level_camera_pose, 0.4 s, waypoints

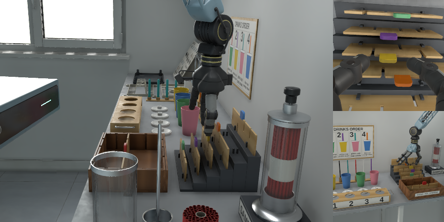R 129 324 1001, -1 100 4, -4 -4 100, 56, tips 0 -41 176, 30 125 157, 0 38 178, -30 125 157. Camera 1323, 1 28 96, 100 -3 0
R532581500499600504496496600056t500500500i500500500m500500500r500500500

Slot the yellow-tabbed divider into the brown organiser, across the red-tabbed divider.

R534581501500600504496496600057
